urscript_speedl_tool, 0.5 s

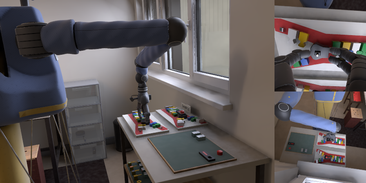R 10 490 1426, 0 100 0, -24 0 97, 54, tips 0 -40 164, 15 36 163, -15 36 163. Camera 537, -2 21 98, 100 7 0

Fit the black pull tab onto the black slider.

speedl(in_tool([-0.014, -0.060, -0.060, 0.01, -0.01, -0.19]), a=5)
rq_move(164)
set_thumb([0.000, 0.004, -0.002])
set_index([0.000, 0.002, 0.002])
set_middle([0.000, 0.000, 0.002])
